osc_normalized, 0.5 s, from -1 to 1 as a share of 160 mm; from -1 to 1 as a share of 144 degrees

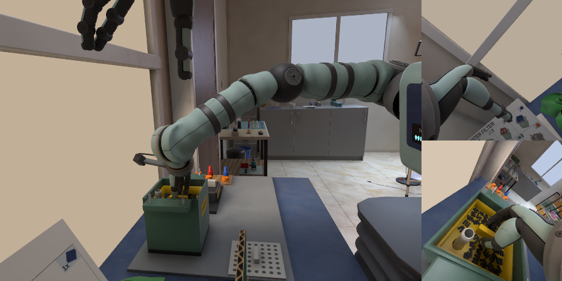R 611 -96 128, 16 -4 -99, -11 -99 2, 31, tips 13 18 104, 20 61 106, 5 61 105. L 538 241 445, 34 0 -94, -94 0 -34, 81, tips 13 10 103, 18 -89 104, 3 -90 105. Base. Camera 426 501 413, 15 -96 -22, -99 -15 -4

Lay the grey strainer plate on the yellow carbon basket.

[-0.034, 0.006, 0.300, 0.000, 0.002, 0.017, 0.25, 0.000, 0.000, 0.000, 0.000, 0.000, 0.000, 0.000, 0.000, 0.000, 0.002, 0.000, -0.001, 0.000, 0.000, 0.000, -1.00, 0.000, 0.000, 0.000, 0.000, 0.000, 0.000, 0.000, 0.000, 0.000, 0.000, 0.000, 0.000]
